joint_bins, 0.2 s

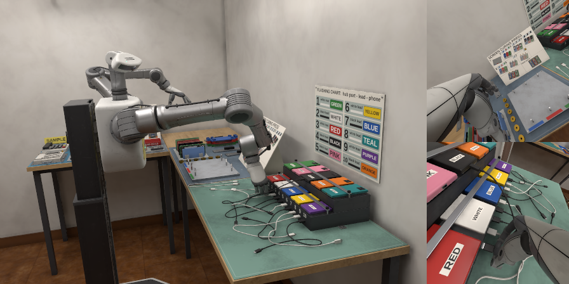R joints 94 40 -113 86 -92 65 -11, 627 -146 24, 25 33 -91, -12 -92 -37, 0, tips 19 45 123, 20 59 125, 7 48 68, -11 47 60. L joints 77 139 -73 129 -70 52 -169, 355 449 333, 0 0 -100, -100 0 0, 104, tips 9 10 133, 25 -112 135, 6 -113 135, -11 -113 131. Torso joints 713. Base. Camera 87 -1536 633, 22 95 -24, 97 -24 -5

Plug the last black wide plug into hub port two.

129 124 127 123 128 132 127 0 128 128 128 128 128 128 128 128 128 128 128 128 128 127 128 128 128 128 128 255 128 128 128 128 128 128 128 128 128 128 128 128 128 128 128 128
